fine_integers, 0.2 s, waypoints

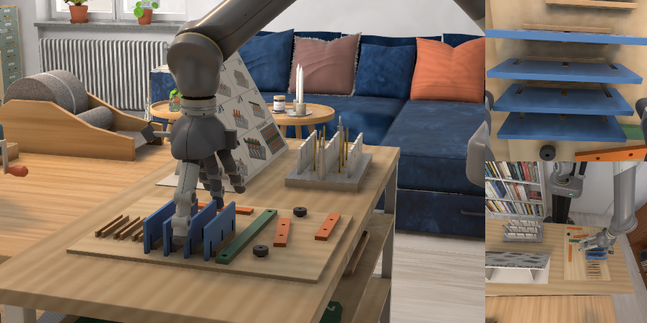R 571 339 844, 1 -1 -100, 13 -99 1, 152, tips 0 -93 176, 30 125 157, 0 90 179, -30 125 157. Camera -26 1428 1264, 41 -87 -26, -90 -43 -1
57098,33865,84394,31232,1997,84,15230,0,-9302,17579,3034,12461,15683,0,9013,17850,-3034,12494,15652

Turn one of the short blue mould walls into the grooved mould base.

57081,33879,84424,31231,2004,90,14992,0,-8502,17579,3034,12454,15691,0,8213,17850,-3034,12544,15603
